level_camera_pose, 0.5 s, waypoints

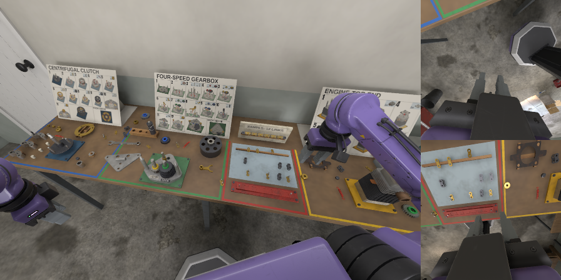R 340 441 301, -1 100 1, 99 1 -11, 40. L -428 473 131, 1 100 0, 79 -1 -61, 26. Base. Camera 633, 0 75 66, 100 0 0
R585610325499600501599501489040 L393618283501600500579499439026 B500500500

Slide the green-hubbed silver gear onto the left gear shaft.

R637606311500600500600500490040
